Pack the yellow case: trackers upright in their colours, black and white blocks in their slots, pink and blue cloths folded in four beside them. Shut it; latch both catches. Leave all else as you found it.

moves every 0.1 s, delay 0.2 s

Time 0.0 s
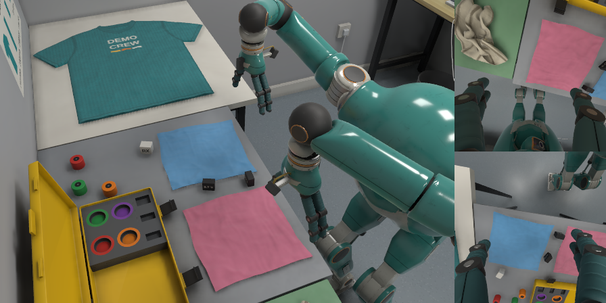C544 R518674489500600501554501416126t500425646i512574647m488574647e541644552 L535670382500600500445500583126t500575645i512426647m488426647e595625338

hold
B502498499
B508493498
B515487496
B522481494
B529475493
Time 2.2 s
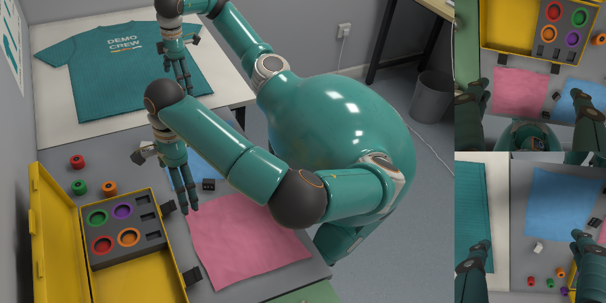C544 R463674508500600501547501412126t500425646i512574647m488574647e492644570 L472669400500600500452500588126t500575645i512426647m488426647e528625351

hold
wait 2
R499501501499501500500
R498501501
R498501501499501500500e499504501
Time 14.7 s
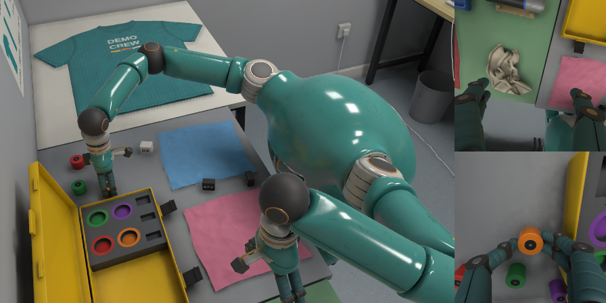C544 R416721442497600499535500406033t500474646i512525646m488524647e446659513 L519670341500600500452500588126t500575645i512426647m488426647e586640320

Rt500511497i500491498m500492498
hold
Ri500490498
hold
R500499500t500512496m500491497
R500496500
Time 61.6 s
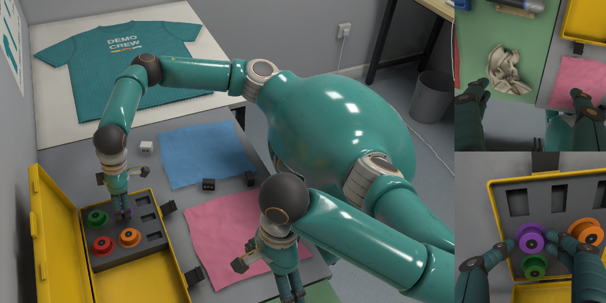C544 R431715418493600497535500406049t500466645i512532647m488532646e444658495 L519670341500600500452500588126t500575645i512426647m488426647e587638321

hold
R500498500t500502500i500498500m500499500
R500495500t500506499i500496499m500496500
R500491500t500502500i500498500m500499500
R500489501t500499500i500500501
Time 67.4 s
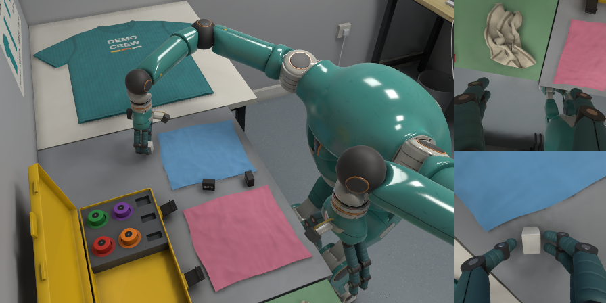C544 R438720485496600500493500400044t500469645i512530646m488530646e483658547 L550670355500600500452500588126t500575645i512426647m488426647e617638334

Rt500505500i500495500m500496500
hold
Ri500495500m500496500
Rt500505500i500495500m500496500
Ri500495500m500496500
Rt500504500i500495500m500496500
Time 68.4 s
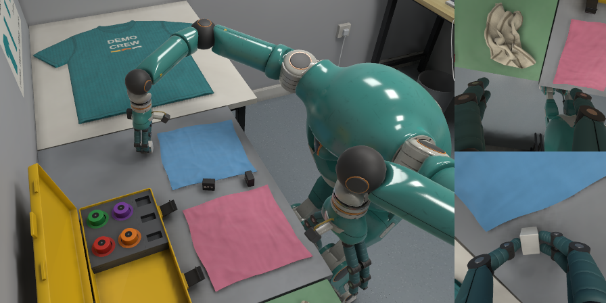C544 R438720485496600500493500400025t500478646i512520647m488521646e483658547 L550670355500600500452500588126t500575645i512426647m488426647e617638334

Rt500511496i500492497m500493498
Rt500516494i500488496m500489496
hold
hold
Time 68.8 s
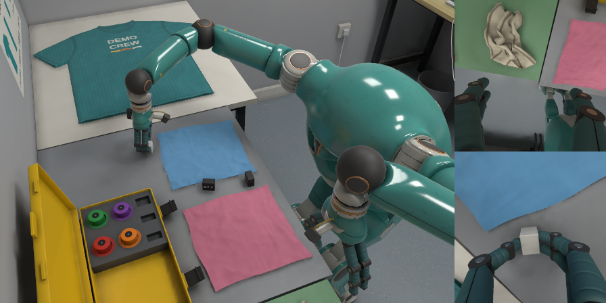C544 R437720485496600500493500400023t500480645i512519646m488521646e483658547 L550670355500600500452500588126t500575645i512426647m488426647e617638334

R500498499
R500494499
R500490498
R500486498
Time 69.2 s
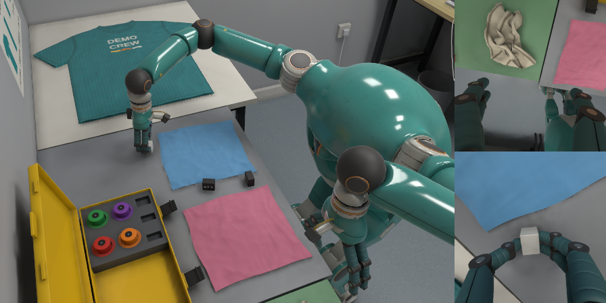C544 R438719484496600500493500400023t500480645i512519646m488520646e483658547 L550670355500600500452500588126t500575645i512426647m488426647e617638334

R500483494500499500500
R500482489500497500500
R501485482500495500500
R501488475500494500500
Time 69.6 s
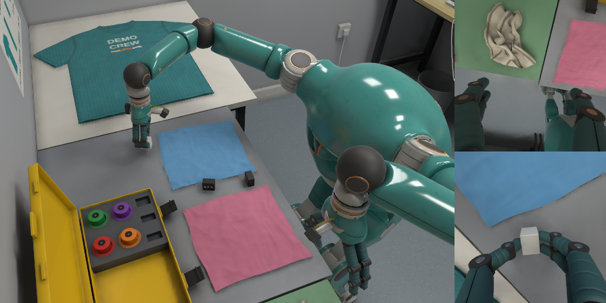C544 R437712482496600500495500400023t500480645i512519646m488520646e482656544 L550670355500600500452500588126t500575645i512426647m488426647e617638334

R502490469500492500500
R503492464500490500500
R503494462500489500500e491497467
R503494461500490500500
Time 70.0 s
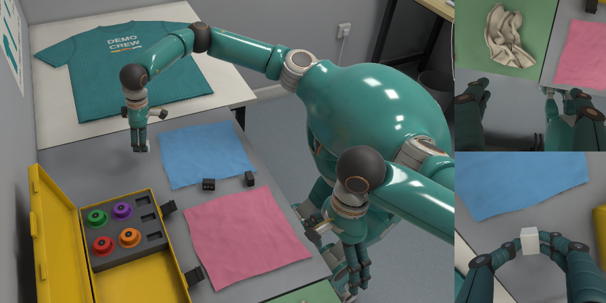C544 R438708469496600499507500400023t500480645i512519646m488520646e478656534 L550670355500600500452500588126t500575645i512426647m488426647e617638334

R503495461500490500500
R504497461500490500500
R504498462500491501500
R505499462500492501500
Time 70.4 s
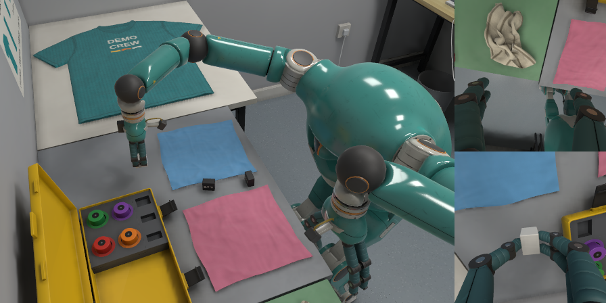C544 R440706452497600499522500403023t500480645i512519646m488520646e475655519 L550670355500600500452500588126t500575645i512426647m488426647e617638334

R505500462500492500500
R505502465500492500500
R504504470500494500500
R504506477499496501500
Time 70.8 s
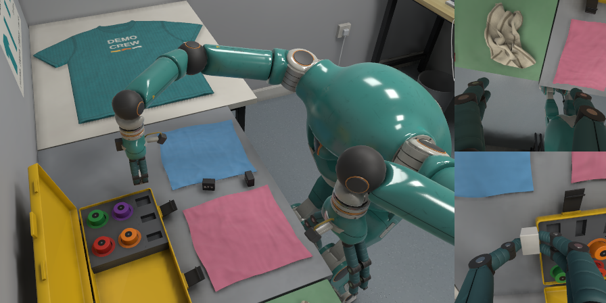C544 R442706435497600499534500406023t500480645i512519646m488520646e475656504 L550670355500600500452500588126t500575645i512426647m488426647e617638334

R503507484499497501500
R502507491
R501505496
R501503498
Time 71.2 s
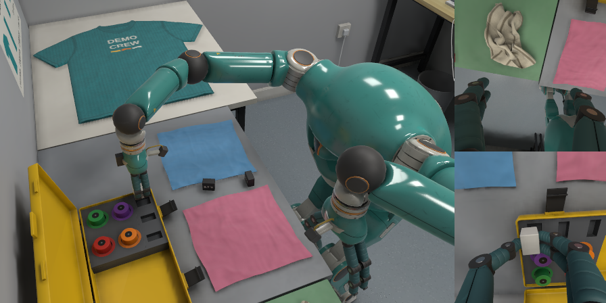C544 R443709428496600498539500408023t500480645i512519646m488520646e476658497 L550670355500600500452500588126t500575645i512426647m488426647e617638334

R500502499
hold
R500500500
hold
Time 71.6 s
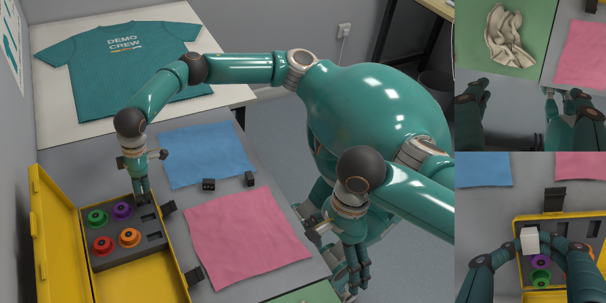C544 R443710427496600498539500408023t500480645i512519646m488520646e476658497 L550670355500600500452500588126t500575645i512426647m488426647e617638334

hold
R500500500500500499500
R500501499
R501502499500501499500
R501503499
R501503499500501499500
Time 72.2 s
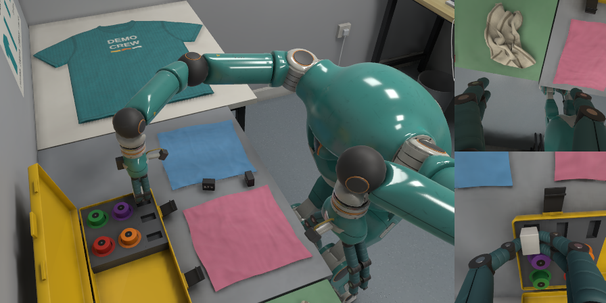C544 R444710427497600498538499408023t500480645i512519646m488520646e476658496 L550670355500600500452500588126t500575645i512426647m488426647e617638334

R500503498500502499500
R500503499
R501502499499501499500
hold
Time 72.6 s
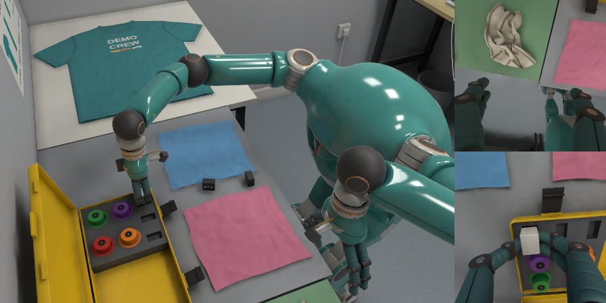C544 R444711426499600498536499407023t500480645i512519646m488520646e476659495 L550670355500600500452500588126t500575645i512426647m488426647e617638334

R500500500500500500500
hold
hold
R500500500
R500501500
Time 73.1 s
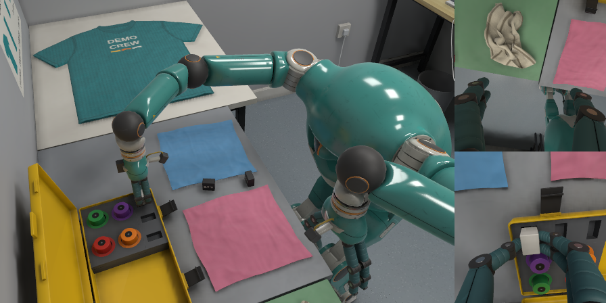C544 R444712426499600498536498407023t500480645i512519646m488520646e476659496 L550670355500600500452500588126t500575645i512426647m488426647e617638334

R500502500
R500504500
R499504500
R500504500
R500504500
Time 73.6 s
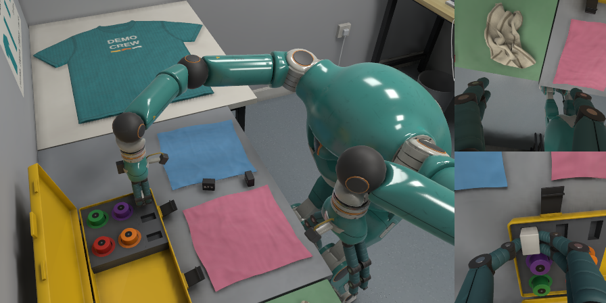C544 R444713426499600498536498407023t500480645i512519646m488520646e476660496 L550670355500600500452500588126t500575645i512426647m488426647e617638334

R500504501
R500503501
R500502500
hold
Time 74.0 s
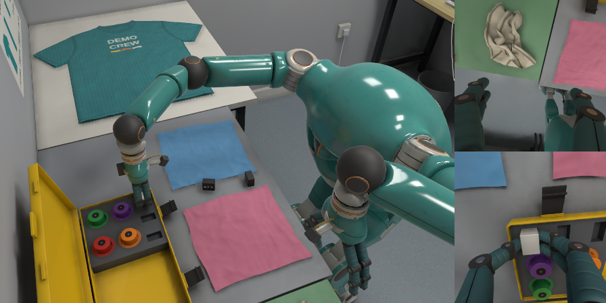C544 R444715426499600498536498407023t500480645i512519646m488520646e476661496 L550670355500600500452500588126t500575645i512426647m488426647e617638334

hold
hold
Rt500507498i500494498m500494498
Rt500499500i500499500m500499500
Rt500499500i500502500m500501500
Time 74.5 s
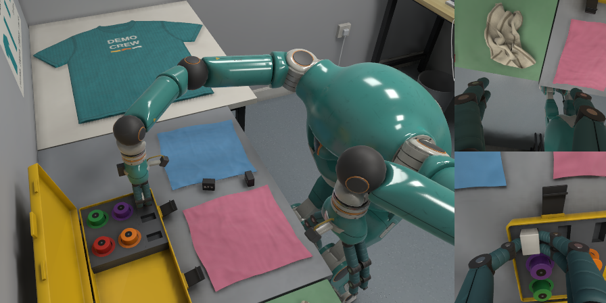C544 R444715426499600498536498407023t500480645i512519646m488520646e476661496 L550670355500600500452500588126t500575645i512426647m488426647e617638334

Rt500498500i500503500m500503500
Rt500498500i500504500m500504500
Rt500498500
Rt500498500i500503500m500501500
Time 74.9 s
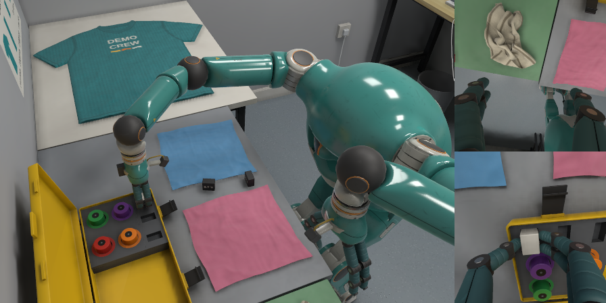C544 R444715426499600498536498407029t500477645i512522646m488523646e476661496 L550670355500600500452500588126t500575645i512426647m488426647e617638334

Rt500498500m500501500
hold
hold
Rt500499500
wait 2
R500498500t500499500i500501500m500501500
R500496500
R500492500
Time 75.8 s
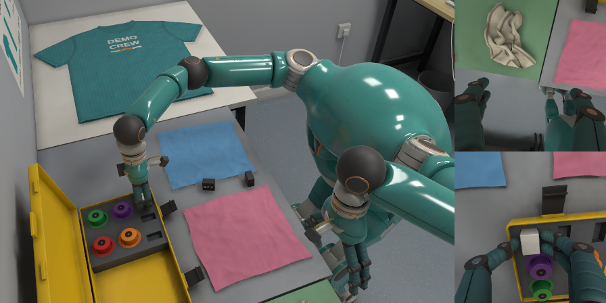C544 R444715426499600498536498407034t500474645i512525646m488525646e476661496 L550670355500600500452500588126t500575645i512426647m488426647e617638334

R500489500
R502487501500499500500
R505487502500497500500
R510489503500494500500
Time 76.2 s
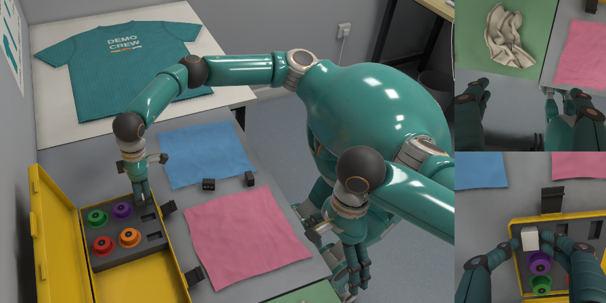C544 R444711426499600498536498407036t500473645i512526646m488526646e476659496 L550670355500600500452500588126t500575645i512426647m488426647e617638334

R515491504500491500500
R522495506500488500500
R527497508500485500500
R529499509501483500500e499496517
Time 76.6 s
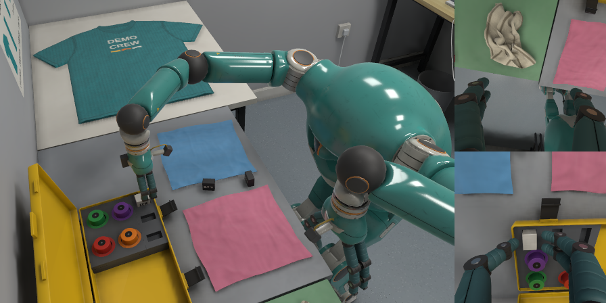C544 R449706428499600498546498411036t500473645i512526646m488526646e476657501 L550670355500600500452500588126t500575645i512426647m488426647e617638334

R529500509501483500500e499496514
R530500509501483499500e500496514
R529500510501484499500e500497514
R529499510500484500500e499501512
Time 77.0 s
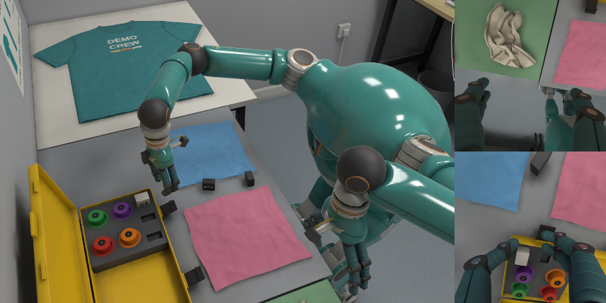C544 R462706432499600498567499425036t500473645i512526646m488526646e475655508 L550670355500600500452500588126t500575645i512426647m488426647e617639334

R530498509500483500500e500498510
R530500509501483499500e500499508
R530500509501483499500e500500508
R529499509500483500500
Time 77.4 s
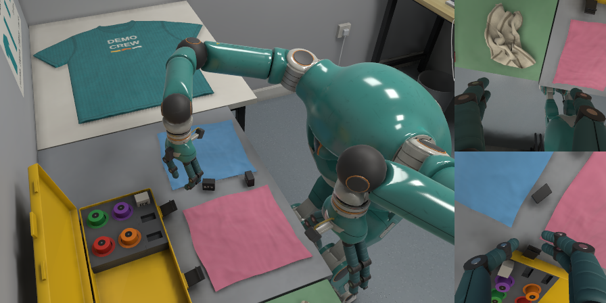C544 R475706436499600498583500445036t500473645i512526646m488526646e475655513 L550670355500600500452500588126t500575645i512426647m488426647e617638334

R529499509500483500500
R530499509501484500500
R530500509501484500500
R529499509501483499500
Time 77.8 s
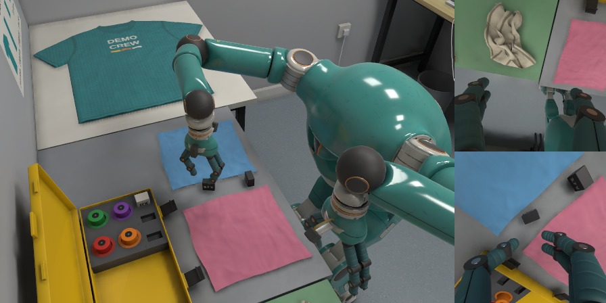C544 R488705440500600498595500468036t500473645i512526646m488526646e475654515 L550670355500600500452500588126t500575645i512426647m488426647e617638334

R529499510501483499500
R530500509500483500500
R530500509500483500500
R528500509501484499500
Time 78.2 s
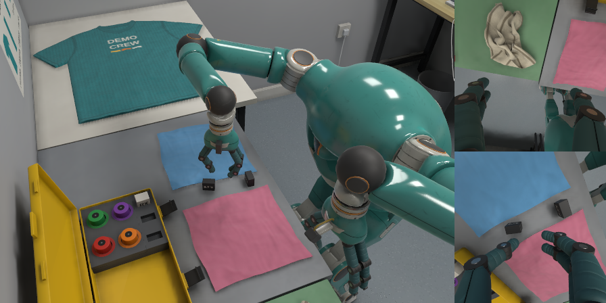C544 R501705444500600500600500493036t500473645i512526646m488526646e475654515 L550670355500600500452500588126t500575645i512426647m488426647e617638334

R526501509501485499500
R523504507500487500500e501496495
R519506506500490500500e501497495
R514508504500493500500e500503494
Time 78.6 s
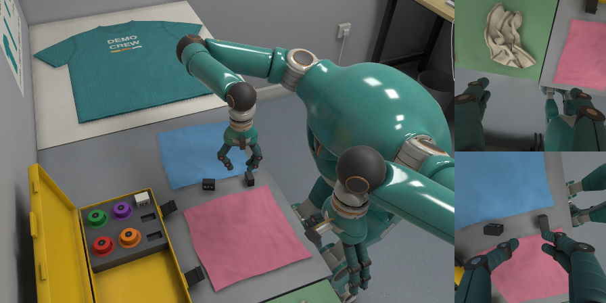C544 R513705448500600500599500517036t500473645i512526646m488526646e475653513 L550670355500600500452500588126t500575645i512426647m488426647e617638334

R509509503500496499500
R505507502500498499500
R503504501500499500500
R502502500
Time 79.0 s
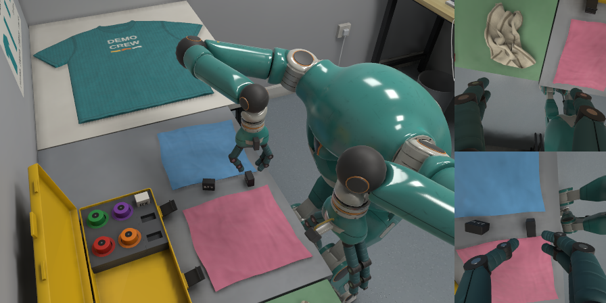C544 R518709450500600500597500526036t500473645i512526646m488526646e475655512 L550669355500600500452500588126t500575645i512426647m488426647e617638334

hold
hold
R499502501501500500500
R499504501
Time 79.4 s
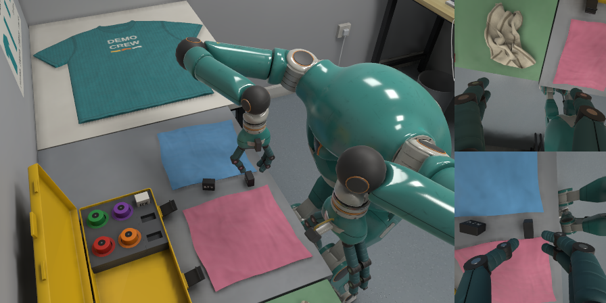C544 R519709450500600500596500527036t500473645i512526646m488526646e475655511 L550670355500600500452500588126t500575645i512426647m488426647e617638334

R498506501502500500500
R497508501502500501500
R497510501502500501500
R497511502502500501500
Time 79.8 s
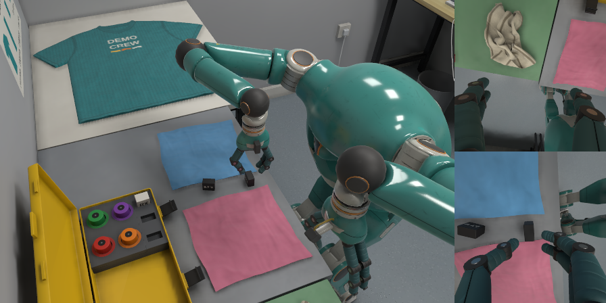C544 R518712451500600502596500527036t500473645i512526646m488526646e475656511 L550670355500600500452500588126t500575645i512426647m488426647e617638334

R498512501502501501500
R499512501
R499510500501500500500
R500508500
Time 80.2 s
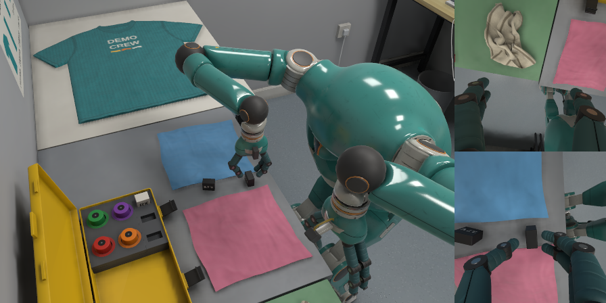C544 R517717451499600505597500526036t500473645i512526646m488526646e474659510 L550670355500600500452500588126t500575645i512426647m488426647e617638334

R500506500
R500504500
hold
hold
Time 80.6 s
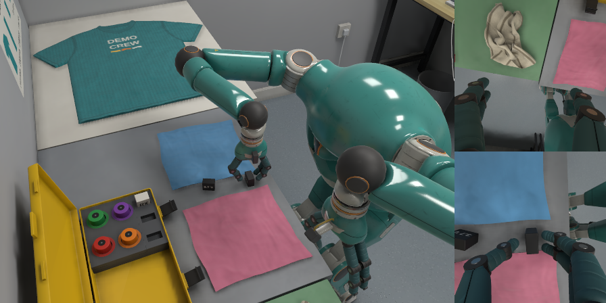C544 R517720451499600505596500526036t500473645i512526646m488526646e474661509 L550670355500600500452500588126t500575645i512426647m488426647e617638334

hold
Rt500504500i500495500m500496500
hold
Rt500504500i500495500m500496500
Rt500504500i500495500m500496500
Rt500504500i500495500m500496500
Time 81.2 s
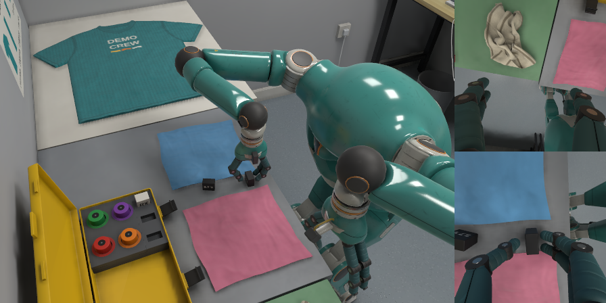C544 R517720451499600505596500526029t500476645i512522646m488523646e474661509 L550670355500600500452500588126t500575645i512426647m488426647e617638334

Rt500504500i500495500m500496500
Rt500504500i500495500m500496500
Rt500504500i500495500m500496500
Rt500499500i500495500m500496500
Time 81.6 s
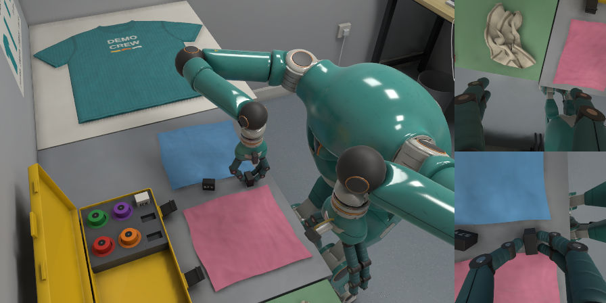C544 R517720451499600505596500526020t500481645i512517647m488519646e474661509 L550670355500600500452500588126t500575645i512426647m488426647e617638334

Rt500503499i500498499m500499500
Rt500509497i500494497m500495498
Rt500515494i500491496m500492497
Rt500515494i500489496m500490496
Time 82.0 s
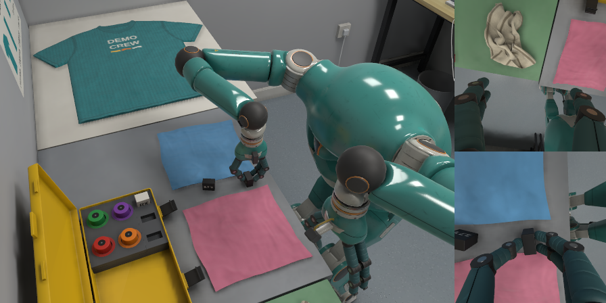C544 R517720451499600505596500526017t500482645i512515647m488517646e474661509 L550670355500600500452500588126t500575645i512426647m488426647e617638334

Rt500515494i500488496m500489496
hold
hold
R500498500
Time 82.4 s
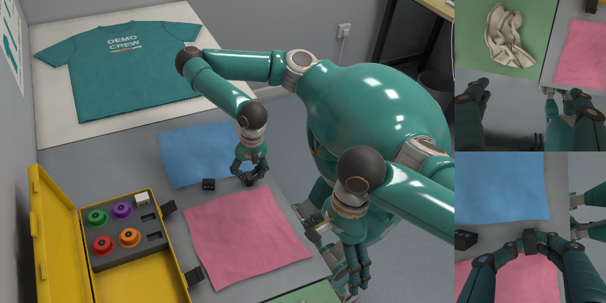C544 R517720451499600505597500526015t500483645i512515647m488516646e474661509 L550670355500600500452500588126t500575645i512426647m488426647e617638334

R500494500
R499490499
R498486499
R497483498500499500500
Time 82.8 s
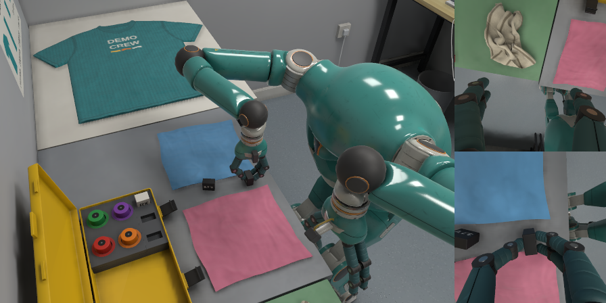C544 R517718451499600505596500526015t500483645i512515647m488516646e474660510 L550670355500600500452500588126t500575645i512426647m488426647e617638334

R497482496500498500500
R493484493500495500500
R490487491500492500500
R486491488500489500500
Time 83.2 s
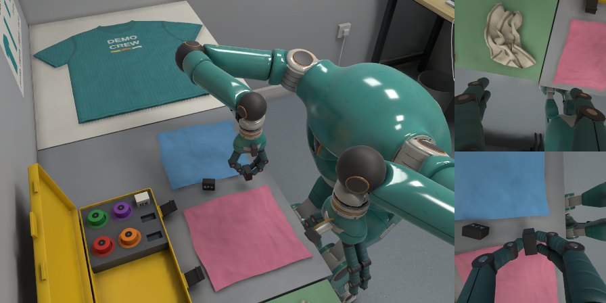C544 R515710449498600505595500530015t500483645i512515647m488516646e475656509 L550670355500600500452500588126t500575645i512426647m488426647e617638334

R483494485500486500500
R481497483500484500500e500499495
R481497483500484501500e501498492
R481497483499484501500
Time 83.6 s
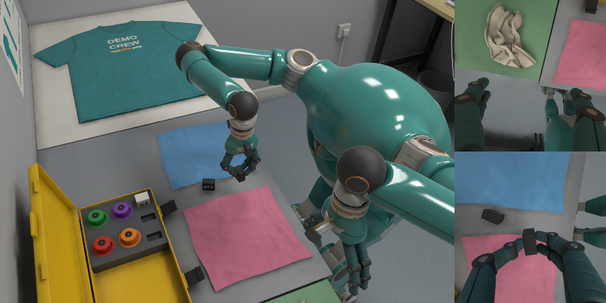C544 R508707443498600505587499548015t500483645i512515647m488516646e475656507 L550669355500600500452500588126t500575645i512426647m488426647e617638334

R481497484500484501500
R480496483500483501500
R481496483500483500500
R481497484500484500500
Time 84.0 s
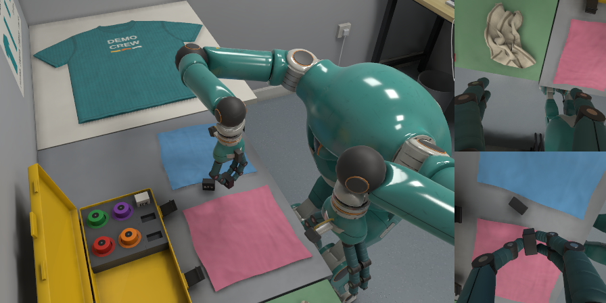C544 R500706436496600504573500569015t500483645i512515647m488516646e475656503 L550670355500600500452500588126t500575645i512426647m488426647e617638334

R481497483499484501500
R481497483499484501500
R481497483500484500500
R481497483500483500500
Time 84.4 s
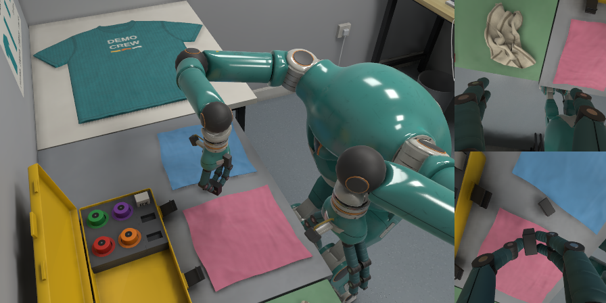C544 R491705428496600503554500584015t500483645i512515647m488516646e476657499 L550670355500600500452500588126t500575645i512426647m488426647e617638334

R481497483500483501500
R480498483500484501500
R480499483500484501500
R481500483499484501500
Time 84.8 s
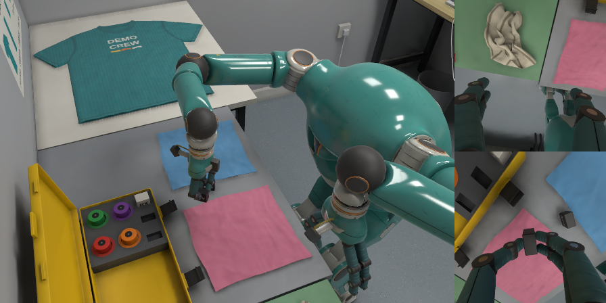C544 R483704421495600502531499595015t500483645i512515647m488516646e477658493 L550670355500600500452500588126t500575645i512426647m488426647e617638334

R481500483499483501500
R480500484500483500500
R480501483500484500500
R480501483500484501500
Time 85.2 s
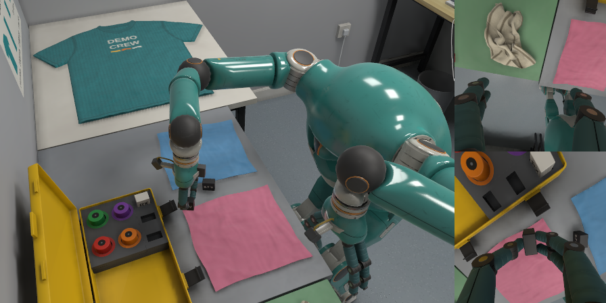C544 R474704413495600501506500600015t500483645i512515647m488516646e478658487 L550670355500600500452500588126t500575645i512426647m488426647e617638334

R480501483500483501500
R480501483500484501500
R480501483500484501500
R482502485500485501500
